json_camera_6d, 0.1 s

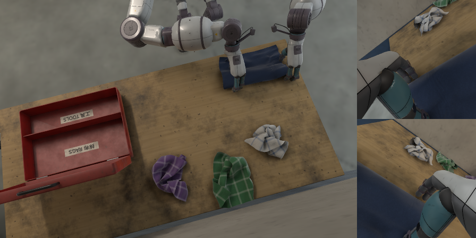R 273 -204 1300, 3 30 95, 18 94 -30, 98, tips 21 -1 153, 30 117 155, 5 117 154. L 522 -249 1306, 4 29 96, -20 -94 29, 85, tips 21 -5 153, 30 -110 154, 6 -111 154. Base. Camera 2020, -4 -29 -96
{"right": {"position": [0.273, -0.204, 1.300], "rotation": [0.983, -0.179, 0.029, 0.179, 0.937, -0.299], "gripper": 0.098, "thumb": [0.021, -0.001, 0.153], "index": [0.030, 0.117, 0.155], "middle": [0.005, 0.117, 0.154]}, "left": {"position": [0.522, -0.249, 1.306], "rotation": [-0.980, 0.199, -0.021, -0.196, -0.936, 0.293], "gripper": 0.085, "thumb": [0.021, -0.005, 0.153], "index": [0.030, -0.110, 0.154], "middle": [0.006, -0.111, 0.154]}, "base": [0.000, 0.000, 0.000]}

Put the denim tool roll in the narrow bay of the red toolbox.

{"right": {"position": [0.272, -0.203, 1.303], "rotation": [0.982, -0.188, 0.027, 0.188, 0.939, -0.288], "gripper": 0.098, "thumb": [0.021, -0.001, 0.153], "index": [0.030, 0.118, 0.155], "middle": [0.005, 0.118, 0.154]}, "left": {"position": [0.518, -0.246, 1.308], "rotation": [-0.968, 0.246, -0.041, -0.247, -0.921, 0.302], "gripper": 0.085, "thumb": [0.021, -0.005, 0.153], "index": [0.030, -0.111, 0.154], "middle": [0.006, -0.111, 0.154]}, "base": [0.000, 0.000, 0.000]}
